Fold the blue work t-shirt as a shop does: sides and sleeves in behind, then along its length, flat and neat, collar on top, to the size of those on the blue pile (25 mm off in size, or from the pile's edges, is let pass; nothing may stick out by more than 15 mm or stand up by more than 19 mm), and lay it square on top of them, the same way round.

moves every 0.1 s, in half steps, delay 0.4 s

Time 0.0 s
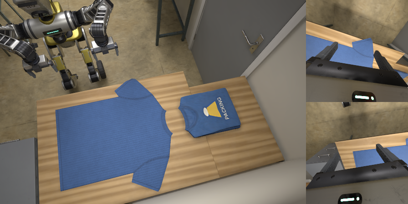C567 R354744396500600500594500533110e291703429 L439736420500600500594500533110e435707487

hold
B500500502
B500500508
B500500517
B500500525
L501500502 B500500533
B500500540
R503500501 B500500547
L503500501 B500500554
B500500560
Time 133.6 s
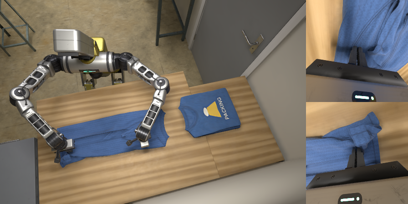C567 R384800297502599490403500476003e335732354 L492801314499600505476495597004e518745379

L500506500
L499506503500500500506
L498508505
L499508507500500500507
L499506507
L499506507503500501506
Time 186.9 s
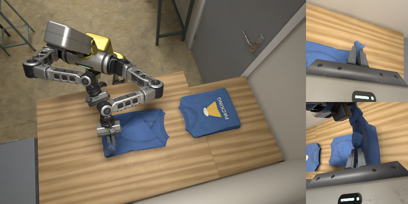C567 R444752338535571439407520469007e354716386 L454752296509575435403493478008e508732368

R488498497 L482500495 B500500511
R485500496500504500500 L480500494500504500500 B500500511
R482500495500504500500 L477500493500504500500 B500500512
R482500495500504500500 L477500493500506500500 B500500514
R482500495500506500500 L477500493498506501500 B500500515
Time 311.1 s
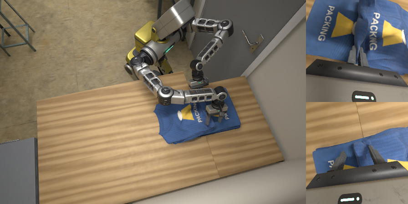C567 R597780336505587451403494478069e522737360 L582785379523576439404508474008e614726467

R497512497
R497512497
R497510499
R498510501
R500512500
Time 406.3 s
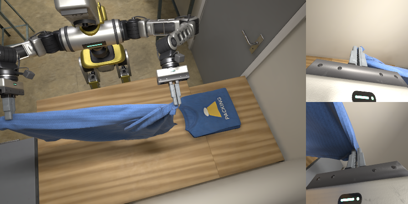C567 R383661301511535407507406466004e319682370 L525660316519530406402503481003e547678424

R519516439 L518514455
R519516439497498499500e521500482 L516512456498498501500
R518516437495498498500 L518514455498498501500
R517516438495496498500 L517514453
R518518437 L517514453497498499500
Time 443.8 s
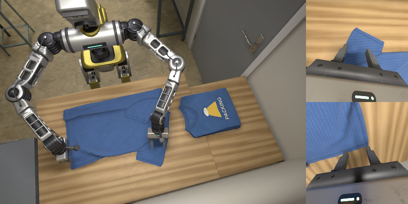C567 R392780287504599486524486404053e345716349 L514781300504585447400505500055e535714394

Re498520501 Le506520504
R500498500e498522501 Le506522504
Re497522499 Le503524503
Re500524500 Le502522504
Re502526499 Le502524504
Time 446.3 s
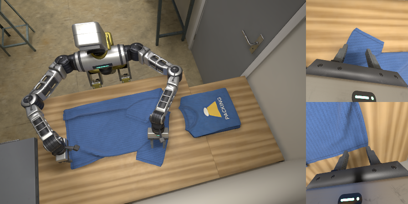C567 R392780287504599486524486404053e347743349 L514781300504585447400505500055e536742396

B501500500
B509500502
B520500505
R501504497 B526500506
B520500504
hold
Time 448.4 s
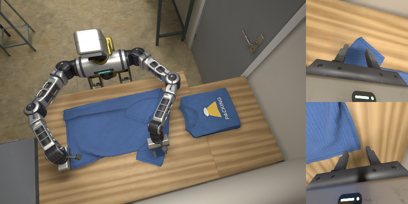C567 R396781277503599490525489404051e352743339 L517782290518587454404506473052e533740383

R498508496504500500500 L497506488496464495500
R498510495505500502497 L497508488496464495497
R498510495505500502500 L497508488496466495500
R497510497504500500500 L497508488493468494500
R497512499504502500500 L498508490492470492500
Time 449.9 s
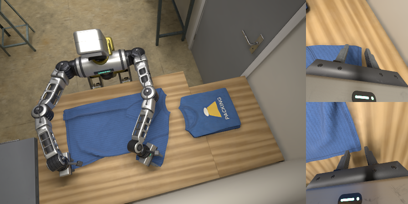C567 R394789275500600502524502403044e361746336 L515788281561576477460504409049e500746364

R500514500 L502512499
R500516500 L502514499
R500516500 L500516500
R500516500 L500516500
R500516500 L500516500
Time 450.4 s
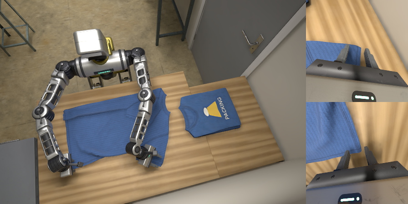C567 R394792274499600503524503403044e361748336 L515791281563574478465502406046e497748363

R497516499 L500516500
R500516500 L500518500
R500516500 L500516500
R500514500 L500514500
R500512500 L500512500
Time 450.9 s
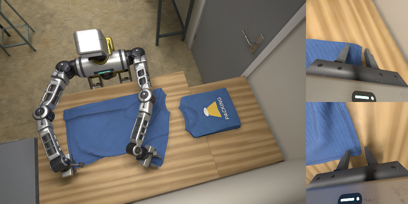C567 R394797274499600503524503403044e360750336 L515795281563574478465502407046e497750363

R500512500 L500512500
hold
hold
L500500500
hold
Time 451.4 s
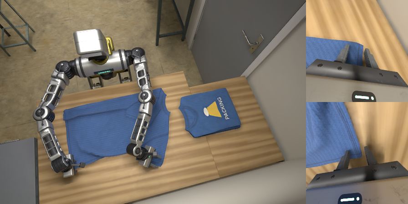C567 R394801274499600503524503403044e360752336 L515799281563575478465502406046e497752363

hold
R500502500 L500502500
R500504500
R497506499 L502502499
R497506499
L500502500
R498504501
L500502500
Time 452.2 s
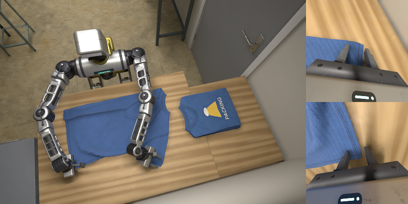C567 R394802274499600503524503403044e360752336 L515800281563575478465502407046e497753363

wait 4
R497506499 L502502499
R498506501500500500494 L502502499500500500495
R497506503 L501502502
R497506503500500500494 L502504504500500500494
R497506503 L502504504
R497508503500500500495 L502504504500500500494
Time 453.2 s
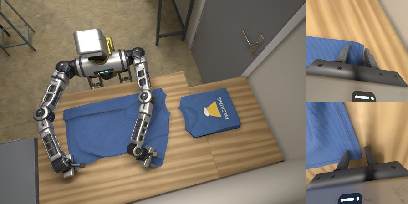C567 R393802274499600503524503403043e359753336 L516801281563575478465502406045e497753363

R496508506 L502504505
R496508506500500500494 L503504503502500499494
L504504505
R497508503500500500495 L502504504500500500494
R496508506 L502504505
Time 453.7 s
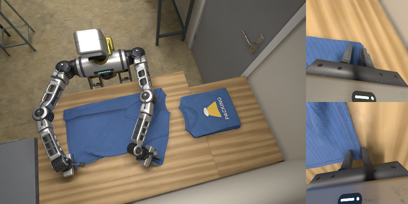C567 R393802275500600502524502403027e357753336 L516801282563574478464502407029e500752363

R498508505501500502495 L502504504501500502494
R497508508 L502504505
R498508505502500499497 L504506505500498500496
R499508507 L502504505500498500500
R498508505500500500495 L502504504
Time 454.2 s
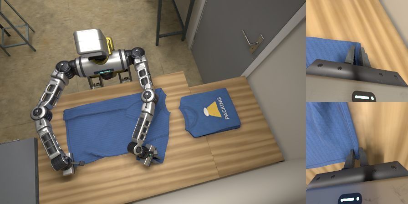C567 R393802277500600502524502403011e355753337 L517801283564574478464503407011e502752364

hold
L501506502
hold
hold
hold
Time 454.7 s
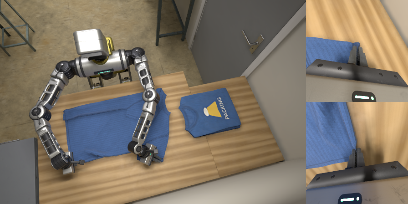C567 R392802278500600502524502403002e354753337 L517801284564574478465502406006e503751364

hold
hold
hold
hold
R498506501
hold
hold
R498508501
hold
hold
hold
hold
hold
hold
hold
hold
R498506501
hold
hold
R498508501
hold
hold
hold
hold
hold
hold
hold
hold
hold
hold
R498506501
hold
hold
R498508501
hold
hold
hold
hold
hold
L502506499
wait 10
R498504501 L500500500501500502500
R498498501501502502500 L502494499
R498494501 L504488498499502503495
R500490500498500501500 L503484497
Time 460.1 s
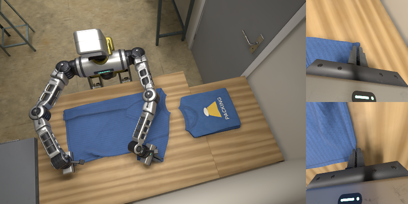C567 R392802278500600502524502403002e354753337 L517801284564574478465502406006e503751364

R500486500497500499500 L502484495496502502500
R499486498497500499500 L500484491495502502500
R498488496497500499500 L505484487494502501500
R498490496 L506488484493502499500
R498492496 L505490482491504500500
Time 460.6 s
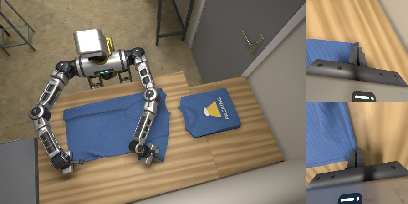C567 R392800278499600501524501403002e353752338 L518798283562575476464501407003e504749365

R498494496498500501500 L506492484
R499496498 L504496489496502500500
hold
hold
hold
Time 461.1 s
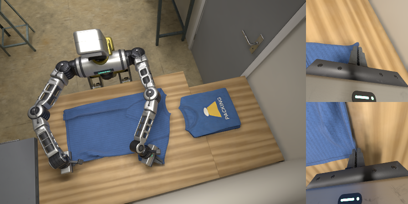C567 R392798277500600500524500403002e353751338 L519794280561574471462495408003e505748365

hold
L500500500
R500496500499500498500 L500494500498500501500
R500494500 L501486497
R499492503 L501480497498500501500
R499492503 L501478497497502503500
R499490503499500498500 L502476499
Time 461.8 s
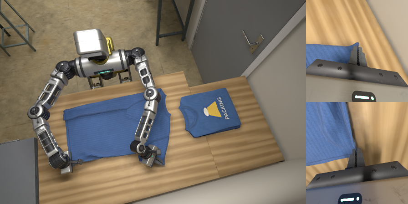C567 R392797277500600499524499403002e353751338 L519794279561573469461494408003e505748365

R500488504 L502474499497500503500
R498488505 L498472501
R498488505498500501500 L500470504500500504500
R499486507 L498466510501500506500
R500484509 L496464515499498507500
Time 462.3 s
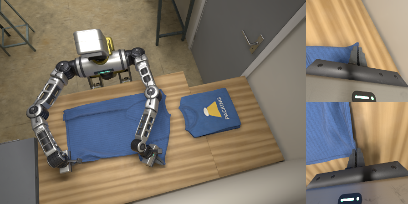C567 R391795278501600499524498403002e352750338 L519788278559574467461491408003e506745366

R498484510 L494462522499496507500
R496484511499500498500 L493460529501494508500
R497484512 L491458534502494510500
R497482514 L490460537503494512500
R498482516498502501500 L490462542503492512500
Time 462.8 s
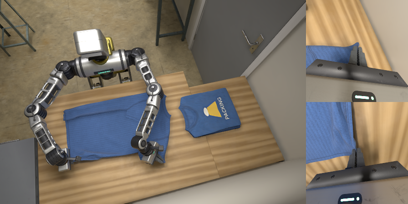C567 R391791280501600498524498403002e349748339 L519778282556577468463488408003e509740368

R496484517 L489464544503492512500
R495486519500500500500 L490468546503492512500
R495488519 L490470546502492514500
R495488519 L488472547502492514500
R495488524 L486474552505490515500
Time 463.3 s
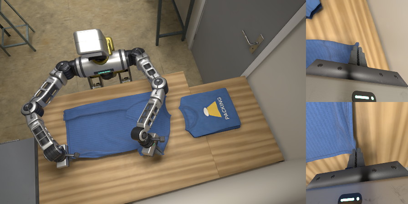C567 R390786284501600496523496403002e345747341 L516767292549583473470487406003e516733374

R494488527 L485476557505490515500
R494488527503500501500 L485474561503490516500e527476532
R492490527 L484476564505488517500e523466538
R493492529 L482478564505488517500e520462541
R493494529502500499500 L482484564505488515500e519462544
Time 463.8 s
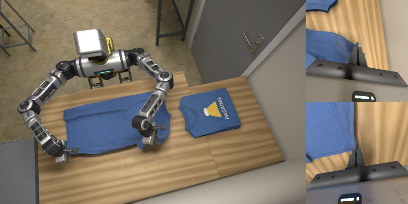C567 R389783289501600497523496403002e342746343 L513760305541589478479486403003e521729379

R493494529504500500500 L485488565505488515500e520472541
R494496527 L485494561506488515500e520484537
R493500525503500501500 L486498558506488515500e518484536
R493502525504500500500 L486506558507486512500e520488535
R493506525505500502500 L484514559507486512500
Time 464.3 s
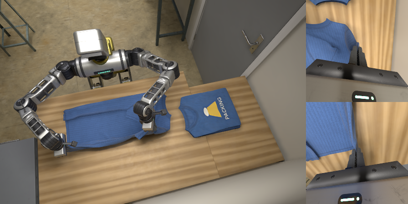C567 R387781297501600498523498403002e337745346 L508755322529594484491486401003e528721389

R495510524505500502500 L486522558507488510500
R495514524507500501500 L487526556507488510500
R494514522507500501500 L486528554507488510500
R496516521507500501500 L486532554506488508500
R495516519507500501500 L487534551506488508500
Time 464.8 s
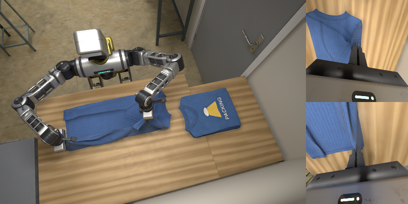C567 R385782305499600503524503403002e332746348 L504757340518598493505492400003e536718401

R495516518 L488534547506488508500
R496516515504500500500 L490534542505488507500
R497514514505500502500 L491532539505490507500
R499514512505500502500 L491532534505490507500
R499514512 L492532532505490507500
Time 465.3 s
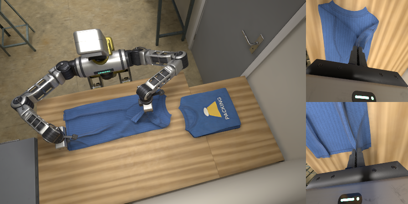C567 R384785310498600508523508403002e330748349 L500765353511599499516497401003e541722406

R498514510503500501500 L493534529504492505500
R498514510504500500500 L495534528504492505500
R498514510 L494534527504492505500e508510514
R497514508503500501500 L493534525504492505500
R497514508503500501500 L494532522504494505500
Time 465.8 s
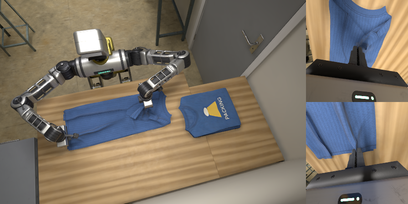C567 R383790314497599512523512404002e329750350 L498775364505600504526503403003e546727412

R499514507503500501500 L495532519503494503500
R498514505503500501500 L495532518503494503500
R500514504 L496532517502494504500
R500512504502500499500 L497530514502494504500
R499512503 L497528512503494503500
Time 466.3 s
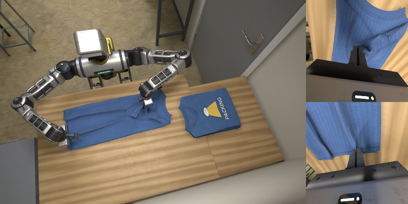C567 R383793316497599514523515404002e328751351 L496783370501600508531507405003e548730414

R499512503503500501500 L496526511503496501500
R499510503 L498522510501496502500
L499514507
hold
hold
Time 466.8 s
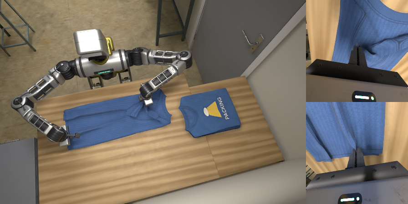C567 R382797317496599516523517404002e327753351 L495792374498599510536510407003e551735416

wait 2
R500504500 L501504502
R500508500 L501512506
R500510500497502499500 L500518511502500499500
R500510500496502500500 L499518512
R500510500496500500500 L499516512
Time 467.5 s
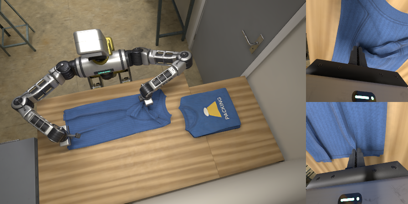C567 R382798317496599517523517404002e327753351 L495794375497599510537510408003e551736417

R500508500 L500514509
hold
hold
hold
R498500505500500500512 L499502507500500500512
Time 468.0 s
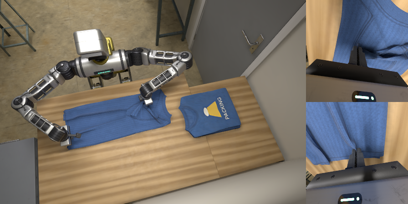C567 R382801317497599514523514404002e326754352 L495799378498599510537511408003e552738418

R496500511500500500522 L495502513500500500521
R497500512 L495502513
R498500510500500500505 L496500511500500500506
R498500510 L497500508
R498498505500500500504 L497498503500500500504
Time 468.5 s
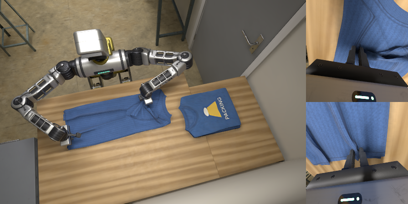C567 R382801318497599514523514404024e325754353 L494799379498599510537511408024e552738418

R499492503499500498500 L498490501500502500500
R500484500497500499500 L499482498
R500476500496500500500 L501472497500504500500
R500472500496498500500e497484503 L502466495500504500500e498482505
R500476500497500499500 L501468493498506501500
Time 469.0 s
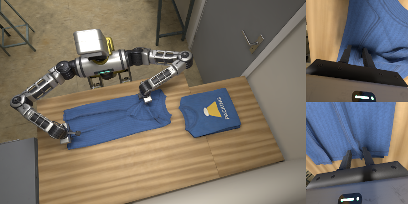C567 R381800320497599513523513404034e324754354 L494798381498599510537511408034e552738419

R500480500497500499500 L501472493498510501500
R502484499497500499500 L501476488498512501500
R502484499497500499500 L502478484498516501500
R504486498497500499500 L502480480498522501500
R504488500497500499500 L501480478496526502500
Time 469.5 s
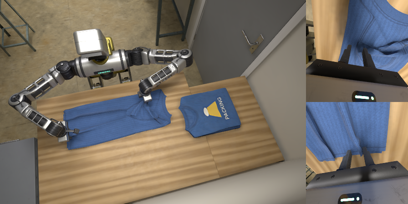C567 R381794320498599510523510403034e324751354 L494791380498600510532510406034e552735420

R504490500497500499500 L502482475496528502500
R504490498497500499497 L501482473494530501500
R505490498497500499500 L501484473494530501500
R505490498497500499500 L502486475494530501500
R505492498496500502500 L502488475496530500500
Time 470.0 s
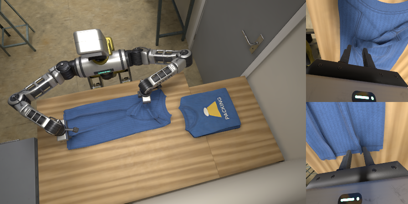C567 R382790320499600507524507403034e324750355 L494785374498600507511507401034e550733417

R505494498496500502496 L501490478496530500500
R505494498497500499500 L501490478496530500500
R505494498 L503490477493530499500e495492493
R505494498497500499500 L502492475493532499500e492490492
R505494498497500499496 L500492476495532498497
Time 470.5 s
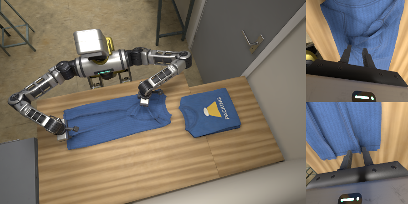C567 R384787319499600504524504403027e325749354 L495781367499600503482503402034e549732414

R505496496497500499500 L500492476495534498500
R505496496497500499500 L500494476495534498500
R507496495497500499500 L500496476494536496500
R507498495497500499500 L500498476494534496500
L500498485495520498500
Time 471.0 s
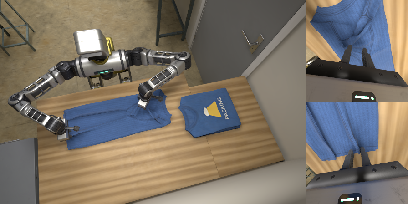C567 R385786319500600502524502403023e325749354 L495779361501600498456498410031e548731412

R502500499498500501497 L500500496498506501500
hold
L500500500500500500500
L500500500
hold
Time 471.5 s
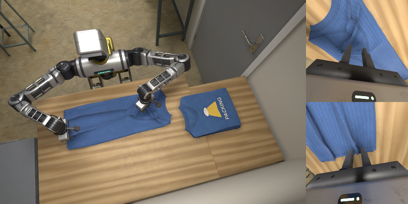C567 R386785318500600500524500403019e326748353 L495778356502600493434496425031e547731409

hold
R495502489502500499492 L495508498501512497486
R492504477504500500486 L488516497504524494476
R490512472 L484532494506530493500
R491520474503500501495 L487546495504528494495
R492532482503500501500 L490558498502520495500
R495542489 L495564498503512497500
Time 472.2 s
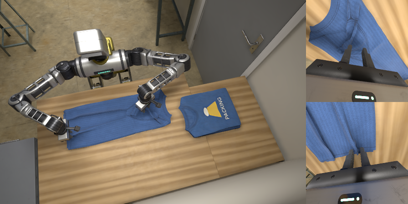C567 R386785317500600500524500403018e326748353 L495778356502600493431497428023e547731408

R498554495 L497568499e501520488
R500562500 L500564500e501516493
R500542500 L500540500e503514497
R500514500
hold
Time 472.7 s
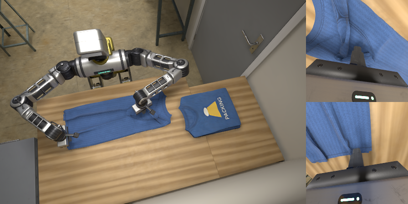C567 R384792311499600503524503403000e327751351 L492791355507600496417503444000e545735402

hold
L500500500
R500502500 L500502500
L500504500
R500504500 L500504500
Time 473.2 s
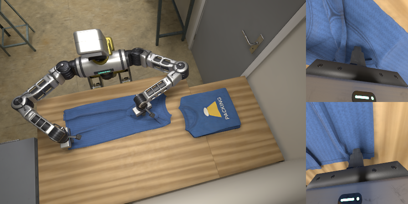C567 R384801311499600503524503403000e326754352 L492800355507600496417503444000e545738401

R500504500500500500510 L500504500500500500510
R499504503500500500509 L503504503498500501500
R499502507497500499512 L507504506497500503518
R500502509 L509502507
R497502508497500499507 L509500507501500502510
R497504508 L509502507500500500500
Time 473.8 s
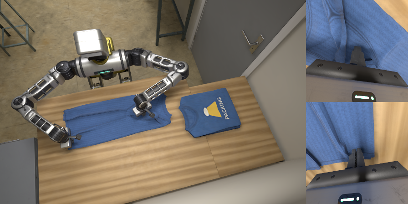C567 R384802311500600503524503403010e326754352 L492801355506600496417503444010e545738400

R497504508500500500507 L509504507500500500509
R500504509 L511504504500500500500
R500506509500500500507 L509504505500500500509
R498506510 L509504507
R497506508500500500508 L510504509500500500510
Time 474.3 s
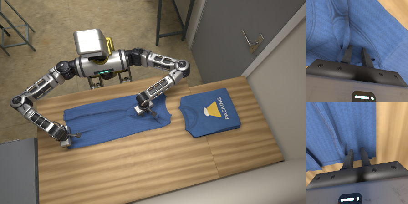C567 R383802313500600500524500403028e324755354 L494801357505600495417501444037e548739405

R498506510 L512504508
R498506510503500501507 L511504506500500500509
R496506511 L509504507
R496506511500500500508 L509504507502500499510
R498506510 L512504508
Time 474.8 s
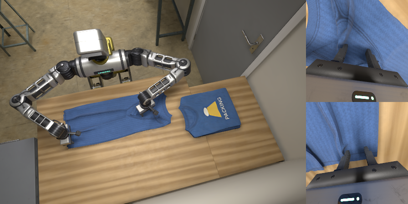C567 R383802315501600499524499403042e323755355 L497801358504600494417500444055e549740408

R498506510503500501507 L512504508500500500510
R498506510503500501500 L512504508
R496506511501500502508 L509504507502500499510
R496506511 L509504507
R498506510502500499508 L509504507500500500509
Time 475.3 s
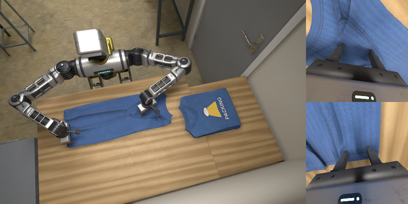C567 R382802317501600500524499403063e322755356 L499801360504600494417500444082e551741411

R499506512 L512504508
R499504512500500500508 L509504507500500500509
R498506510 L509502507
R497506508 L509502505
L508504503
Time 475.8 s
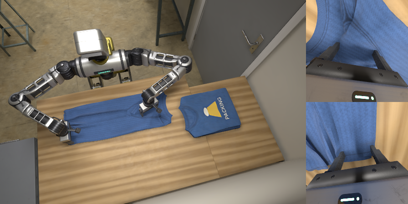C567 R382802319501600500524500403077e321755357 L501801361504600494417500444101e552742413

hold
R499506503
hold
hold
hold
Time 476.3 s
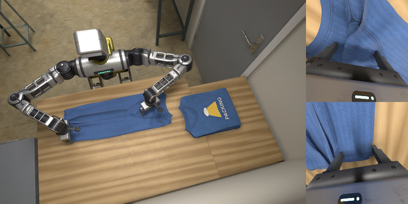C567 R381802321501600500523500403085e320755358 L503801362503600494417499444110e553743416

R501504497
R502504490
R503504486
R504504483500500500497
R504504483498500501509
R504504483
R504504483
R504504483
